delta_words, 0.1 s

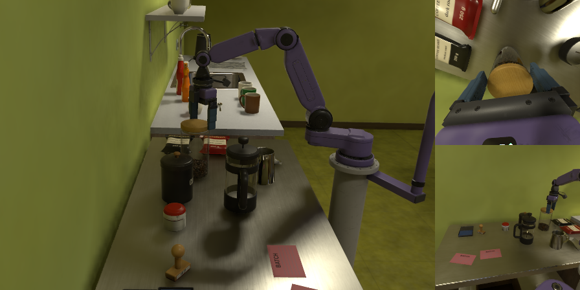R -40 442 1360, 0 100 -1, 61 -1 -79, 93. Camera 632, 1 36 93, 100 -3 0

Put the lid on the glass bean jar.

R down 7 away 1 close 9
